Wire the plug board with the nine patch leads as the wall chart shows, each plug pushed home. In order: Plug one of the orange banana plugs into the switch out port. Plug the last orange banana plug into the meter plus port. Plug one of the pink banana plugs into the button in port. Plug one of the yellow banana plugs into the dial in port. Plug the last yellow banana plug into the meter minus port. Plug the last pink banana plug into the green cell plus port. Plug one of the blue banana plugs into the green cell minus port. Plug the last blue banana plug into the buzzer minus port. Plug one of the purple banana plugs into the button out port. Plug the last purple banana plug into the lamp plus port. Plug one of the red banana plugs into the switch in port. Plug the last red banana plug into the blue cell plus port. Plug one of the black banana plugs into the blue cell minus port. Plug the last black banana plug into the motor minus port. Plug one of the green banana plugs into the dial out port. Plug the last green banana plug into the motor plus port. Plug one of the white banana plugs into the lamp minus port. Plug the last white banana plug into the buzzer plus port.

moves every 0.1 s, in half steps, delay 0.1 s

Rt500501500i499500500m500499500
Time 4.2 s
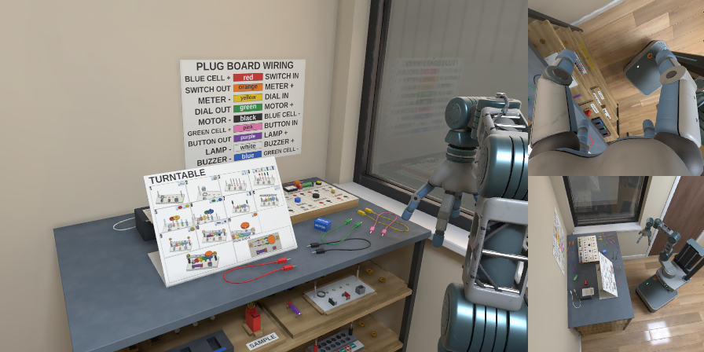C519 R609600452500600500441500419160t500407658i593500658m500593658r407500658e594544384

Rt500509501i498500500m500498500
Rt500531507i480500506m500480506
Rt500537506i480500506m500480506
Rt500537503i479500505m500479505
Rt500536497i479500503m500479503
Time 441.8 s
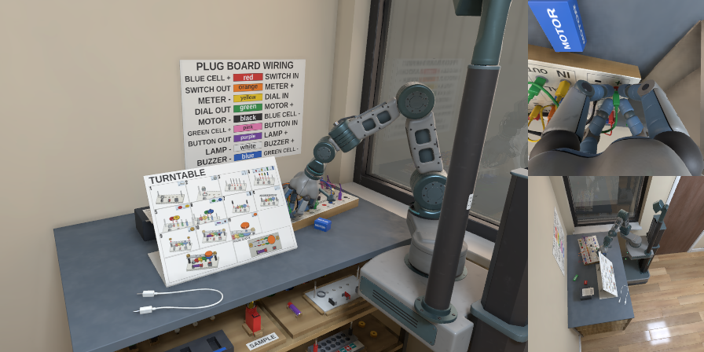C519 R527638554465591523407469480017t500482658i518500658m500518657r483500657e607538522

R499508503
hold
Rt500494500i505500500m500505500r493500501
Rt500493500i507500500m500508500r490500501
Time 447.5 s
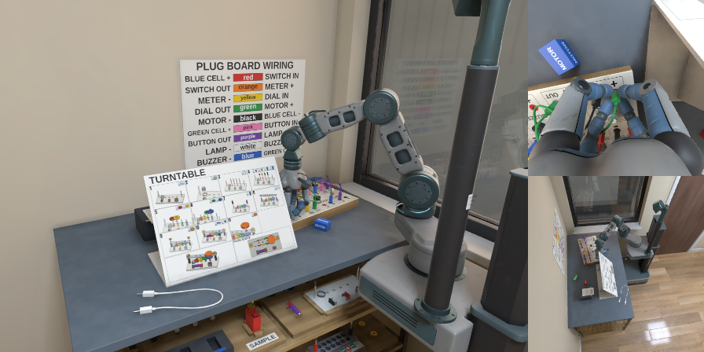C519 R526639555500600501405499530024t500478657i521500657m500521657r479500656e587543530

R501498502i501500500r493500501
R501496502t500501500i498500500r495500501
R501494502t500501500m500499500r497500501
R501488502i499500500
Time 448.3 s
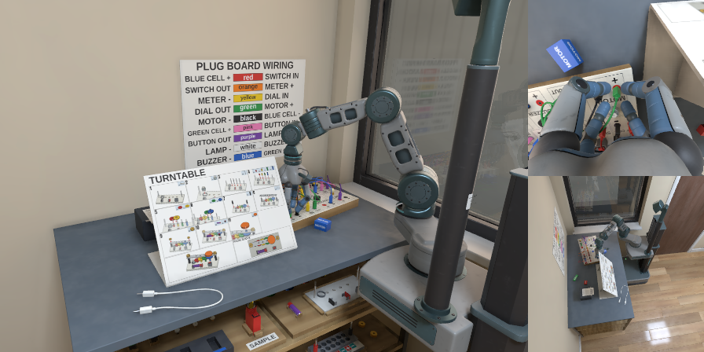C519 R526633555500600501405499530031t500475658i525500658m500525658r472500658e588542529

R500390500r503500499
R500382500r503500499
R500386500
R499414498
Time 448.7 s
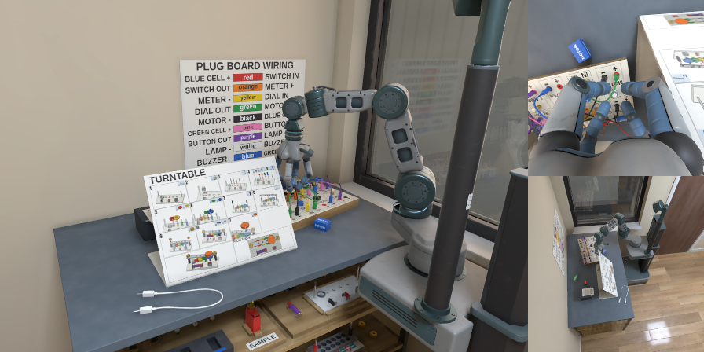C519 R526611555499600501405499530031t500475658i525500658m500525658r474500658e592539527

R499446498
R498474501
hold
hold
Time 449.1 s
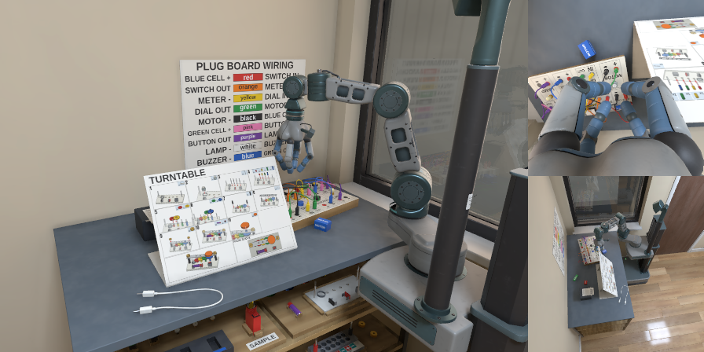C519 R526598555499600501405499530031t500475658i525500658m500525658r475500658e592538525

hold
R511502477500506506500
R522502449503512514500
R537498419504520522500
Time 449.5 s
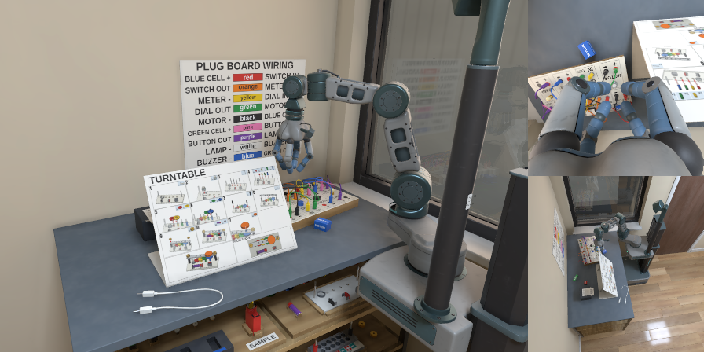C519 R526598554498600501405498532030t500475658i525500658m500525658r475500658e594538525

R537500395504526528500
R513504383498534530500
R482506379491540529500
R446510386484544527500
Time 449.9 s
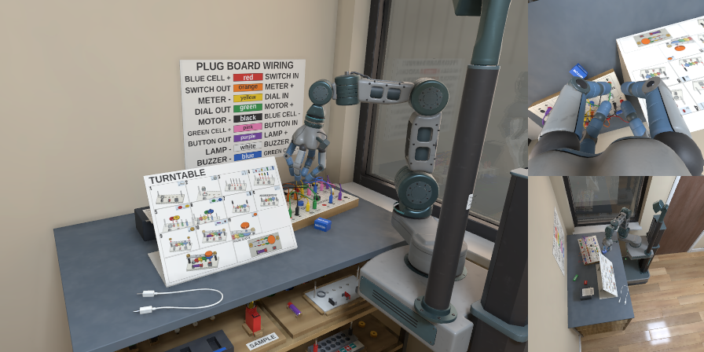C519 R532599533480598506415480548030t500475658i525500658m500525658r475500658e615534517

R426514395480544528500
R417514400477544530500
R414514403472546529500
R410514405468546530500
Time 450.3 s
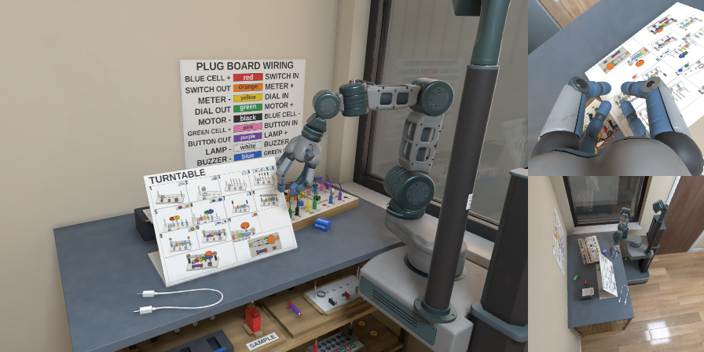C519 R517601511462592503440473575030t500475658i525500658m500525658r475500658e613535517

R409516405465544532500
R408518410463542528500
R406520411464538524500
R401524414467532514500e411512460
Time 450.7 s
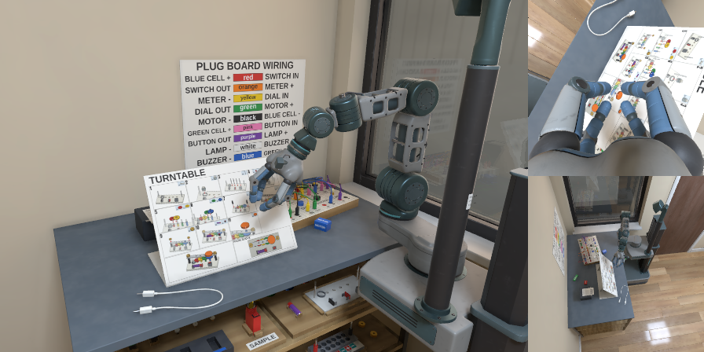C519 R498604491444583497473485595030t500475658i525500658m500525658r475500658e601534514

R400526417469526507500e403520454
R399530420470524505500e400526451
R398530422470524506500e401530449
R396534425469524507500
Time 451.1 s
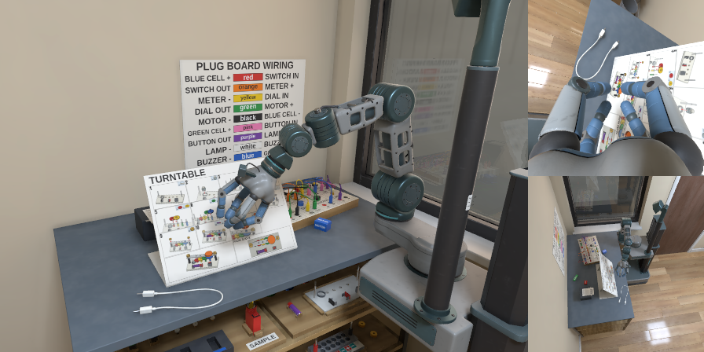C519 R478609473438578492495506600030t500475658i525500658m500525658r475500658e582538504

R394534425467524508500
R396534425465524508500
R396536425464524511500
R400546430464524511500
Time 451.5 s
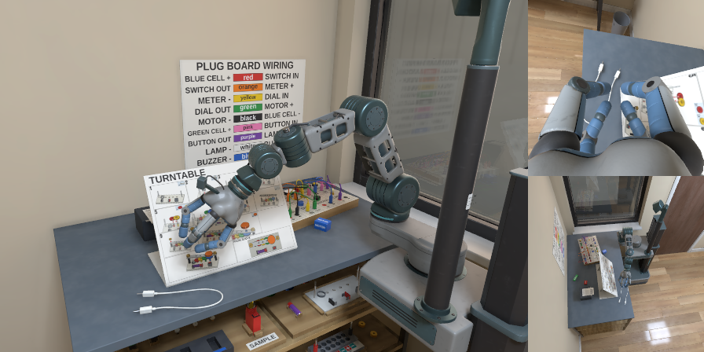C519 R456616456433573485512530595030t500475658i525500658m500525658r475500658e562546493

R405560436465520510500
R421576452474514505500
R440584469484508502500
R462574484492504501500
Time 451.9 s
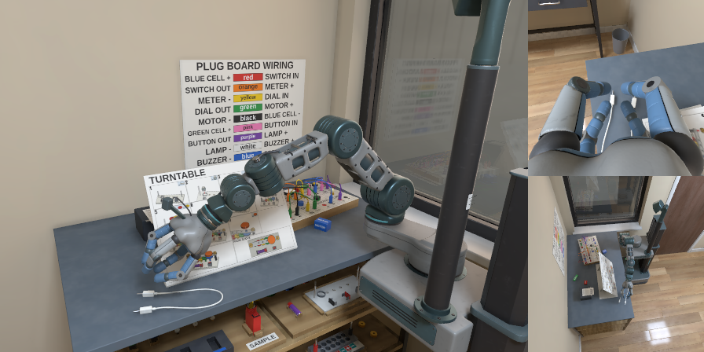C519 R437628442427565480523551583030t500475658i525500658m500525658r475500658e545557483

R481554494496502501500
R494528502
R499510503
hold
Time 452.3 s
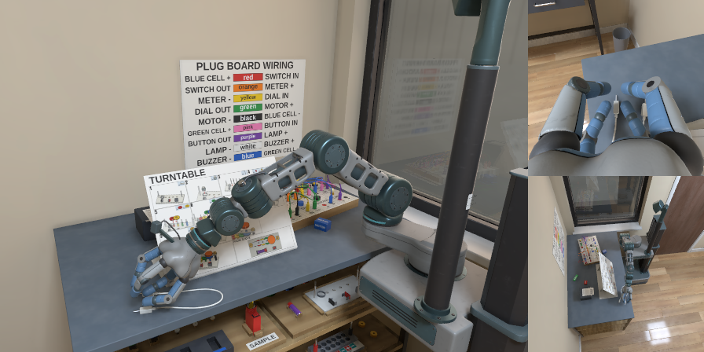C519 R432639440426564479524555580030t500475658i525500658m500525658r475500658e539565480

hold
R507518502
R514536503502500499500
R511540502
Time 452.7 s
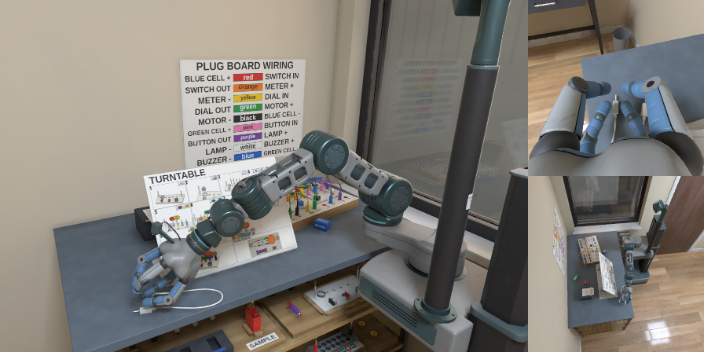C519 R432641440426564479524555580030t500475658i525500658m500525658r475500658e539565480

R503532501
R501520502
Re501508502
hold
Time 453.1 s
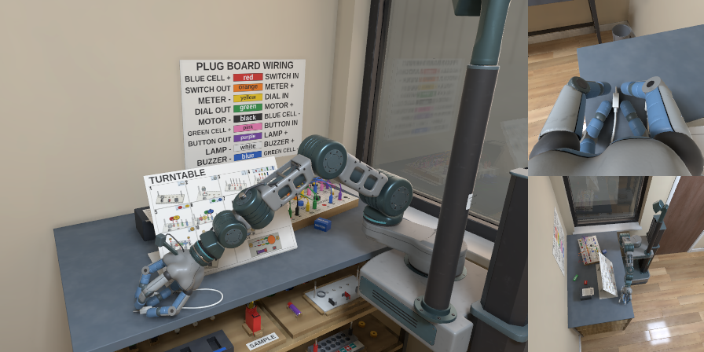C519 R434648440426564479524554580030t500475658i525500658m500524657r476500657e538568479

hold
Rt500507500i493500500m500492501r508500501
Rm500488497r512500497
Rr510500497
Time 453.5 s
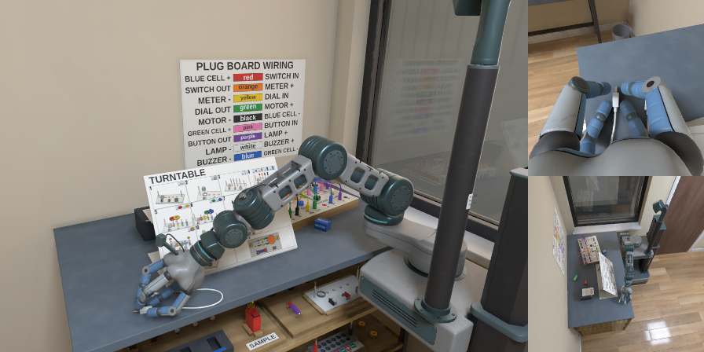C519 R434648440426564479524554580029t500476658i525500658m500524657r476500657e538568479

Rm500492497r507500497
Rm500494498
hold
hold
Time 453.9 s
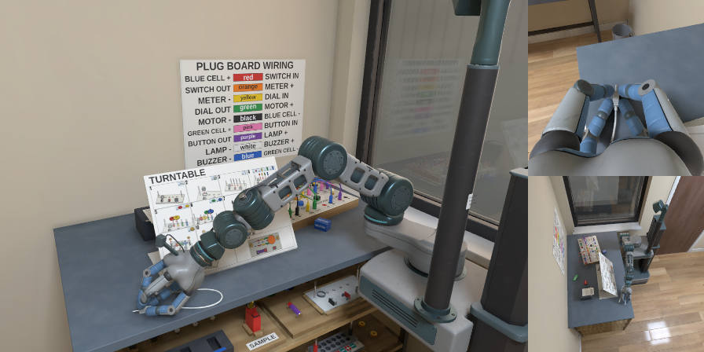C519 R434648440426564479525554581017t500482658i518500658m500519658r481500657e538568479

hold
hold
Rm500483492r516500493
Rm500482491r517500491
Rm500483491
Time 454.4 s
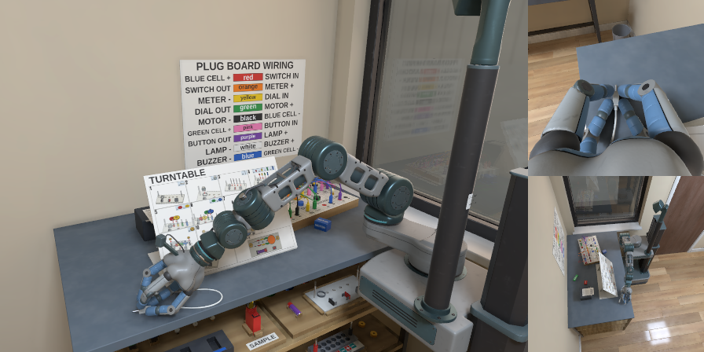C519 R434648440426564479524554581017t500482658i518500658m500518658r482500657e538568479

hold
Rr516500492
hold
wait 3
R500496500m500492496r508500496
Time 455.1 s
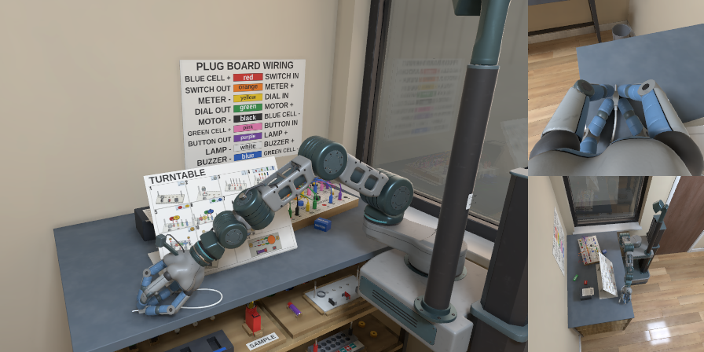C519 R434648440426564479524554581016t500482658i518500658m500518657r482500657e538568479

R500494500m500501500r501500500
R500494500t500498500i502500500m500502500r498500500
R500496500t500495500i505500500m500504500r496500500
R500496500t500492500i508500500m500506499r493500499
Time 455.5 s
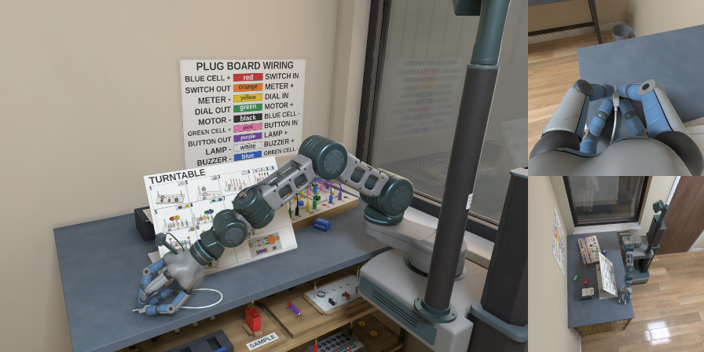C519 R434647440426564479524554581020t500481658i519500658m500521658r480500658e538568479

R500494500t500494500i506500500m500506499r493500499
R500488500m500504500r496500500
R500480500m500501500r499500500
R500472500
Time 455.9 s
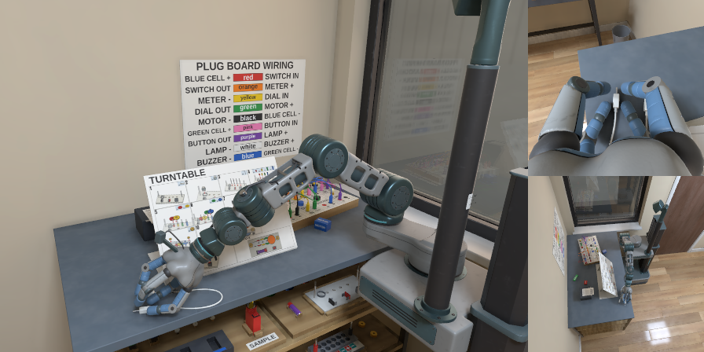C519 R434645440426564479524554581032t500475658i525500658m500526657r474500657e538567479

R502470499
R502480499
R500492500
hold
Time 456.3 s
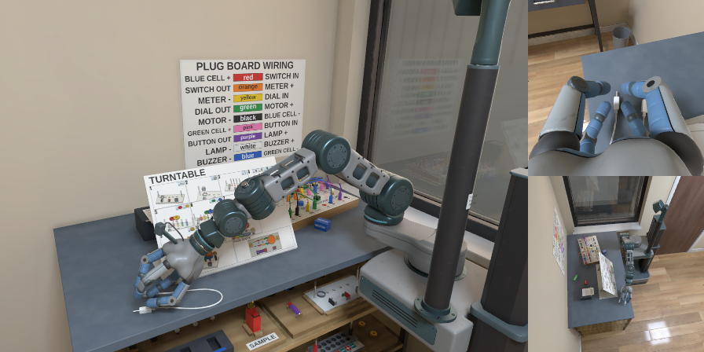C519 R434640440426564479524554581032t500475658i525500658m500526657r474500657e540565480

hold
R500518500t500501500i499500500m500499500
R498534501r501500500
R498538501500502500500
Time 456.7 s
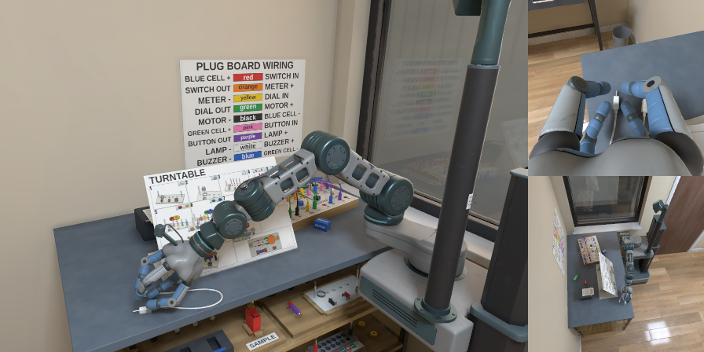C519 R434643440427565479525554581031t500475658i525500658m500525657r474500657e539565480

R500528500
R501516502
R501506502
hold
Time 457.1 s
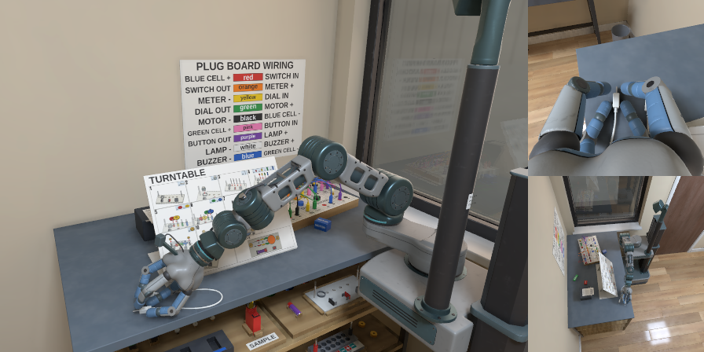C519 R434648440426564480525554580030t500475658i524500658m500524657r475500657e538568479

Rr500500501
Rt500507500i493500500m500492501r508500501
Rm500488497r511500498
hold
Ri498500500m500493497
hold
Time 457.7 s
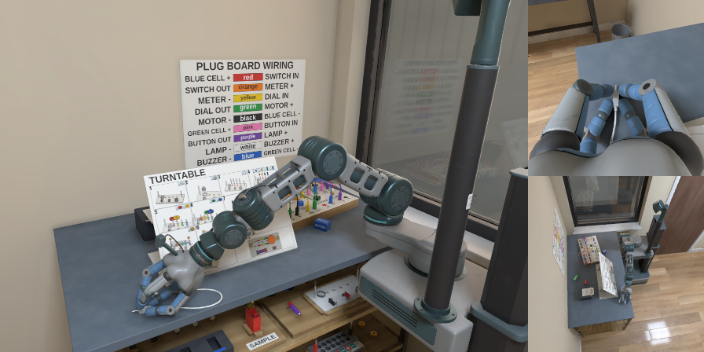C519 R434648440426565480525554580018t500482658i518500658m500519657r481500658e538568479

hold
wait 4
Rm500484493r516500493
Rm500482491r517500491
Rm500483491
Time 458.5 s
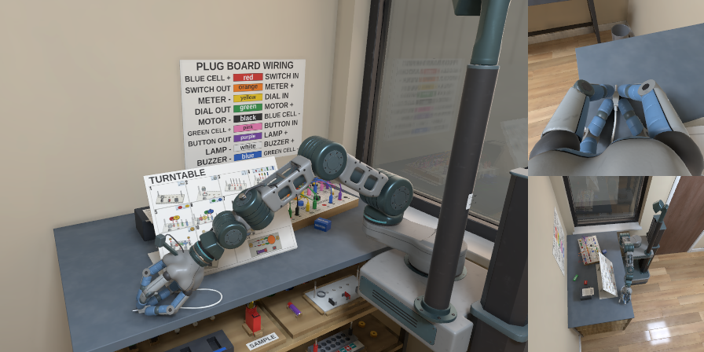C519 R434648440426564480525554580016t500482657i518500658m500518657r482500657e538568479

hold
Rr516500492
hold
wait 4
Re490482491
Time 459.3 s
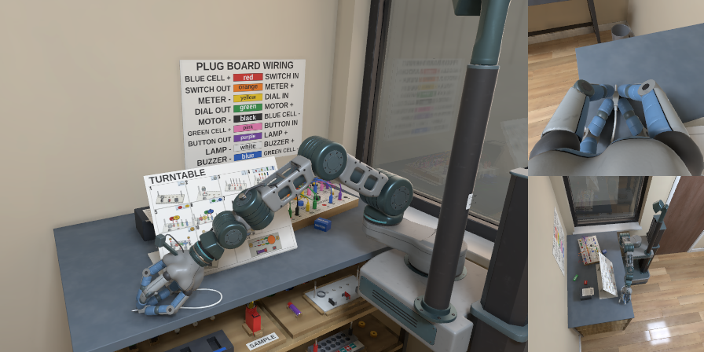C519 R434648440426564480525554580016t500482657i518500658m500517657r482500657e538568479

Re486472486
R499500498e486474484
Re488476485
Re488476483
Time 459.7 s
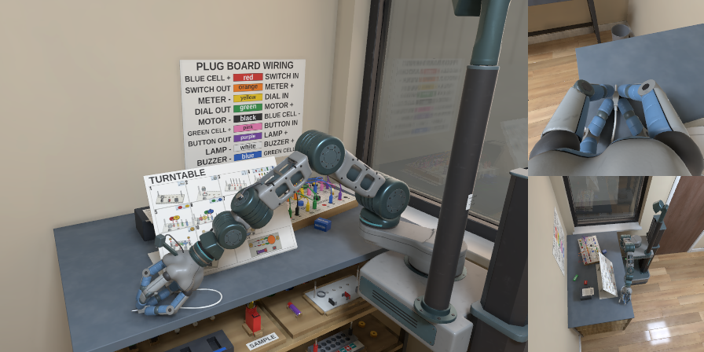C519 R434648440426564480525554580016t500482657i518500658m500517657r482500657e536564477

Re486476479
Re489478481
Re491482482
Re491484482
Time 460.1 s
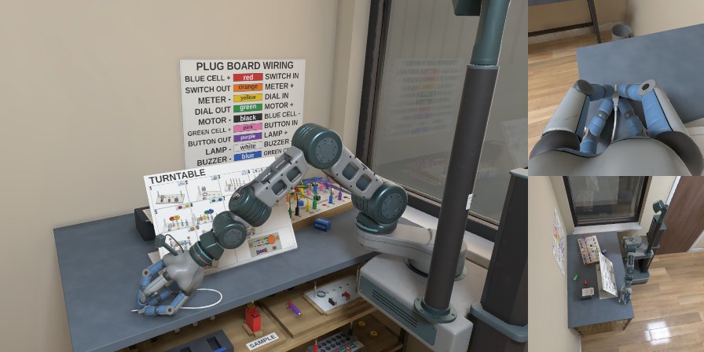C519 R434648440426564480525554580016t500482657i518500658m500517657r482500657e533559473

R500496500e494486483
R502476499e508478493
R505448502e523472505
R515418507498498501500e543456519
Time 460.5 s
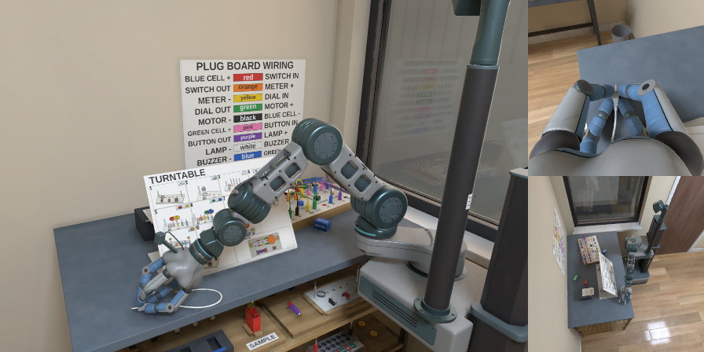C519 R434645440426564480525554580016t500482657i518500658m500517657r482500657e533555470

R527398509497496503500e561446529
R541386515495494504500e576444541
R554386519494494506500e588446549
R561386521494492506500
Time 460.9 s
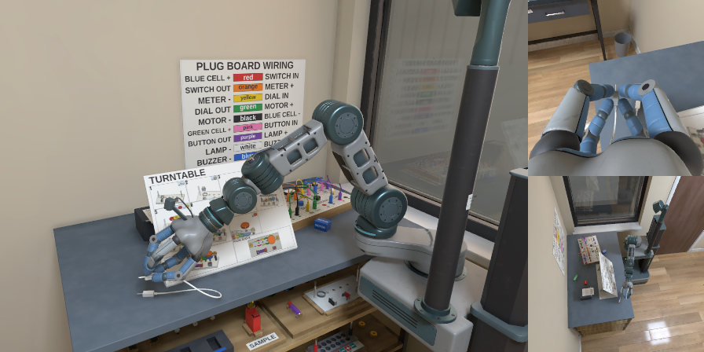C519 R440623443425562476521557579016t500482657i518500658m500517657r482500657e545545476

R563386522494492506500
R562386520492492507500
R561388521492492507500
R561388521494492506500
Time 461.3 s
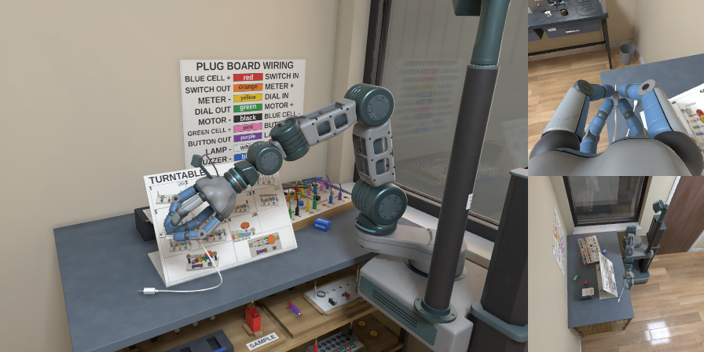C519 R453599447423556469514562577016t500482657i518500658m500517657r482500657e565536486

R563388522494492506500
R569392526498490507500
R574400535505490509500
R585416548518488508500
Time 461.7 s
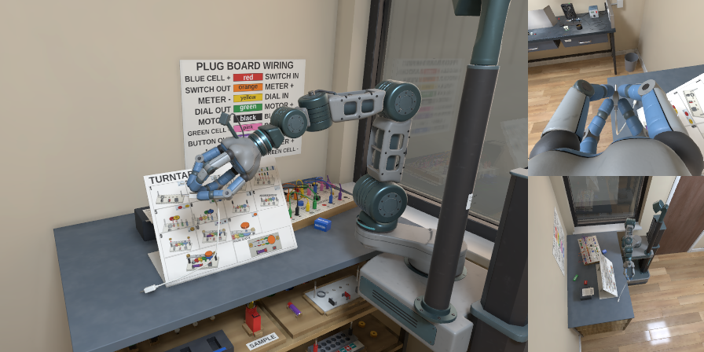C519 R465579451422551463507565576016t500482657i518500658m500517657r482500657e584534495

R594436560531484508500
R599458568541482509500
R601476574549480506500
R602486578553480504500
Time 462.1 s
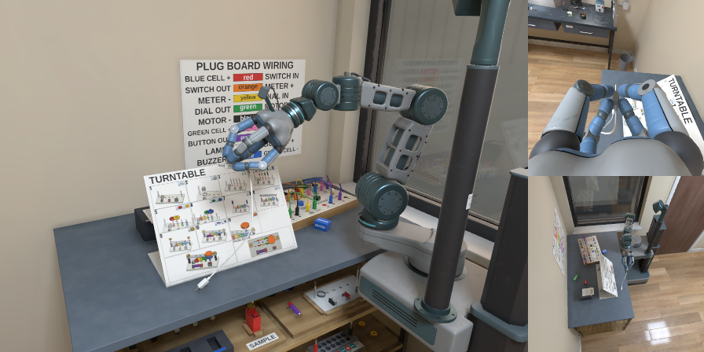C519 R487565465422554467492544589016t500482657i518500658m500517657r482500657e604538502

R603488580554478504500
R603490580554478502500
R601492580556476501500
R601492580555476499500
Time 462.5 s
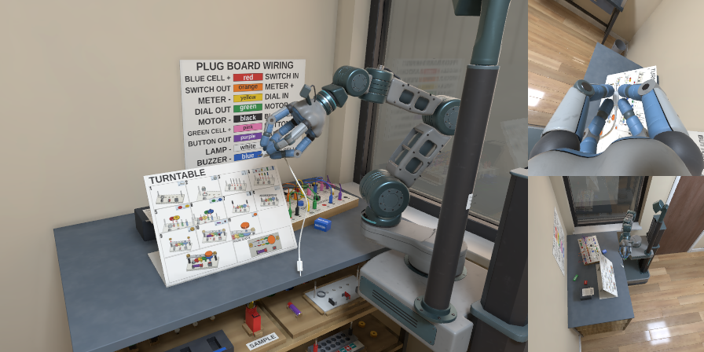C519 R508562482425562477477507597016t500482657i518500658m500517657r482500657e623545505

R603490580554476497500
R603490580554474496500
R601492580554474496500
R602492582553472494500
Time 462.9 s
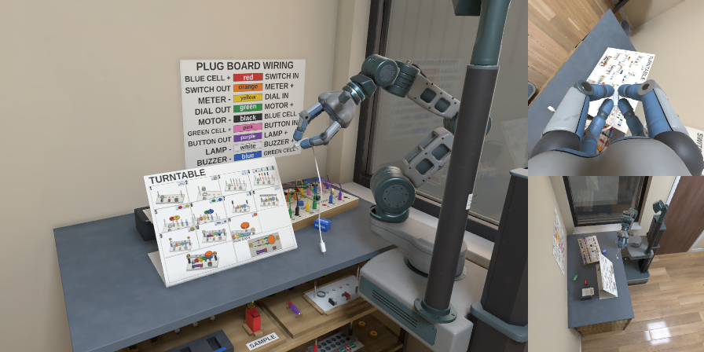C519 R530561499428568489460471587016t500482657i518500658m500517657r482500657e637550505

R603490580552472492500
R605492579552472490500
R606492577553472487500
R609494571556470484500e551468448
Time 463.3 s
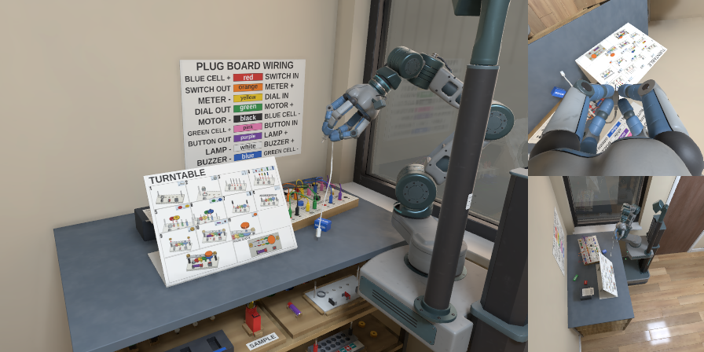C519 R549559514431573501445447564016t500482657i518500658m500517657r482500657e652547504

R609496567556468480500
R612500562557468475500
R612502557558468471500
R613504553558466466500
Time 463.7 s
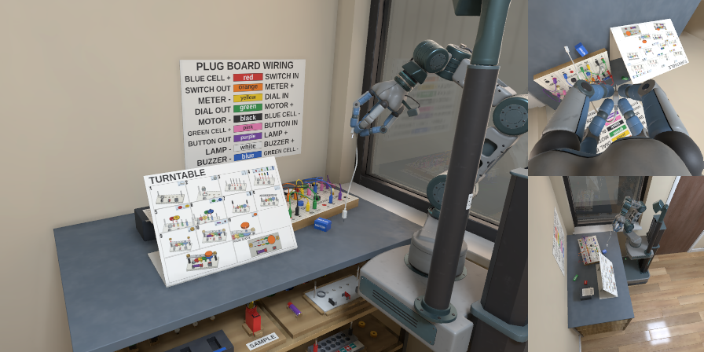C519 R575559530441578519424438519016t500482657i518500658m500517657r482500657e661541491

R611506549559466462500e498504429
R611508543555468459500e493512426
R608508540553470458500e481516424
R607512542550470455500e466520423
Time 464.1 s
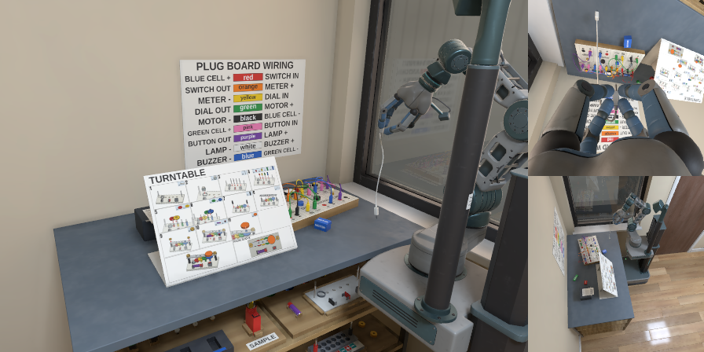C519 R599560540455580539411461476016t500482657i518500658m500517657r482500657e661542475

R602522548546472456500e440524428
R579548561535480466500e412532451
R547574570521492482500
R507594574504502501500
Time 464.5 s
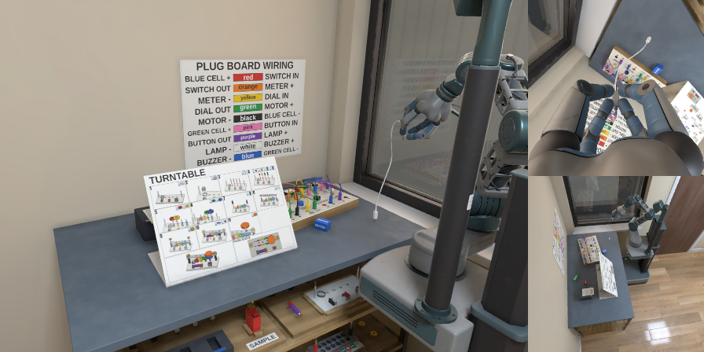C519 R618568552467577555412495454016t500482658i518500658m500517657r482500657e649546461

R479604571492510513500
R465608568484514521500
R460608567483516523500
R462608565483516523500
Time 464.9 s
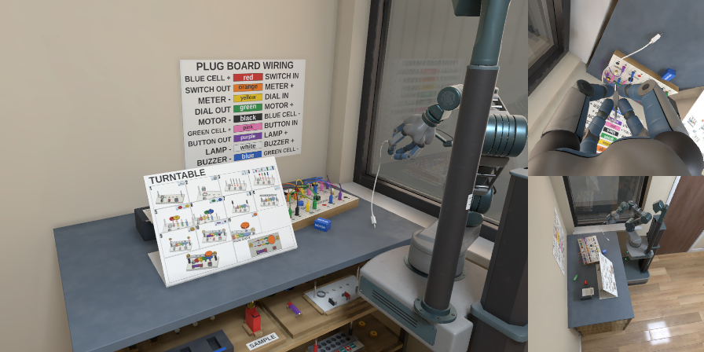C519 R613589566462577552410483459016t500482658i518500658m500517657r482500657e636549466

R464606564482516521500e512462568
R465598562483514519500e553448583
R467592556485512516500e555448599
R466584559486508514500e536456623
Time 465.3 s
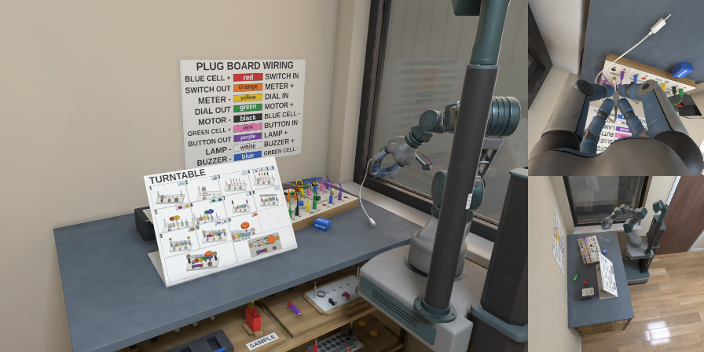C519 R606610579455577545411465470016t500482657i518500658m500517657r482500657e639541481

R457576571486502514500e519468646
R454564572487500511500e500486642
R450548563492500507500
R446534551
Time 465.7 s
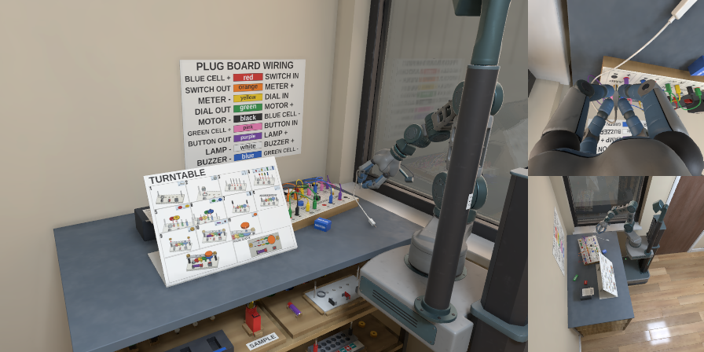C519 R599624592449577538414455475016t500482658i518500658m500517657r482500657e643534509

R451528541500500500500
R464530530
R478534516
R489528506
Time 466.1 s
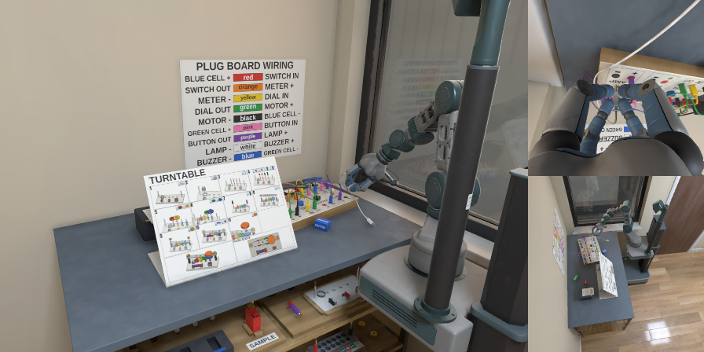C519 R589631601448577537415454475016t500482657i518500658m500517657r482500657e638536524

R496516501
hold
hold
hold
R502502499
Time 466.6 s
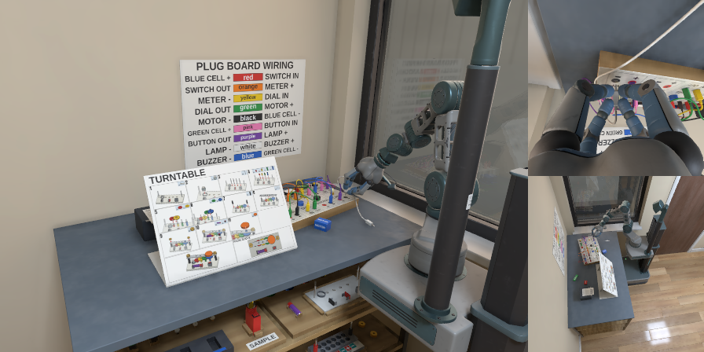C519 R588634601448577537415454475016t500482657i518500658m500517657r482500657e637536527

R503504497
R501506497
R500508500501502502500
R500508500
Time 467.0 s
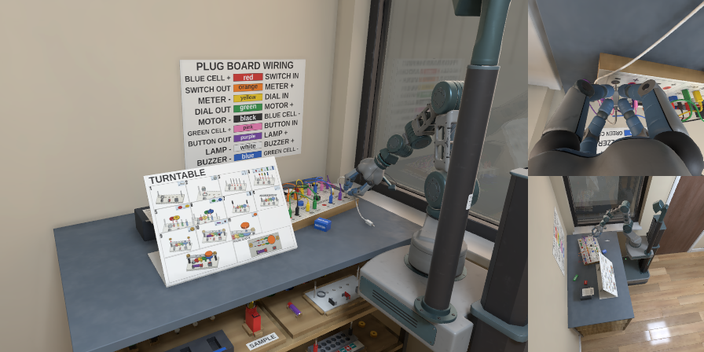C519 R588635601448577537415454475016t500482657i518500658m500517657r482500657e637536528

R502508499500500500500
R500506500
R501506502
hold
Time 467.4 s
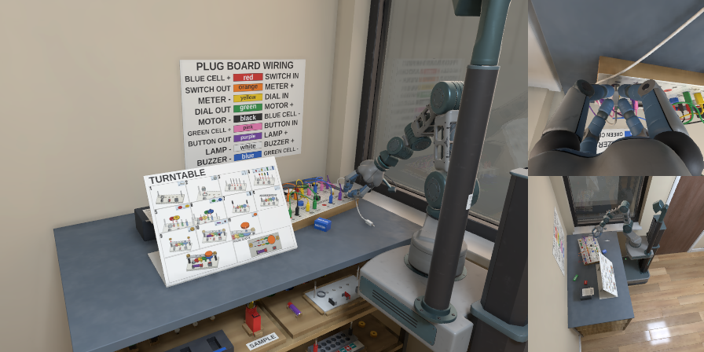C519 R588637601448577538415454475016t500482657i518500658m500517657r482500657e637537529

R500502500
hold
hold
hold
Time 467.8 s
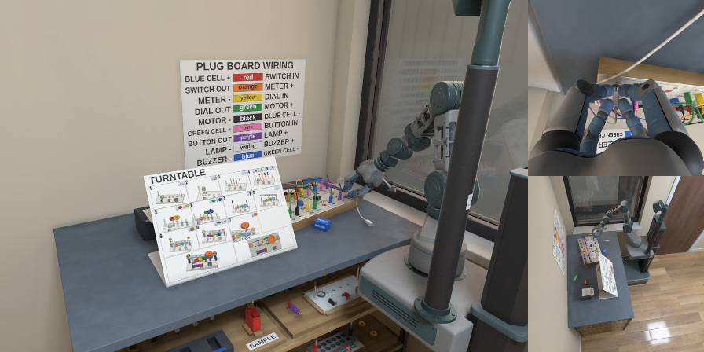C519 R588637601448576538415454475016t500482657i518500658m500517657r482500657e637537529

R500506500
R500510500
R500512500
R500512500
hold
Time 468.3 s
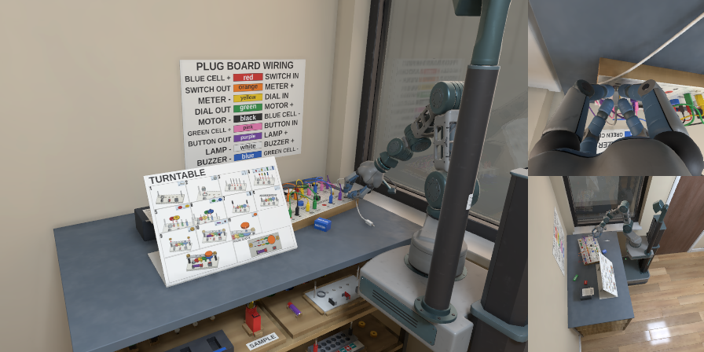C519 R588638601447576538415454475016t500482657i518500658m500517657r482500657e637537530

hold
hold
Rm500492496r508500496
Rm500501500r499500500
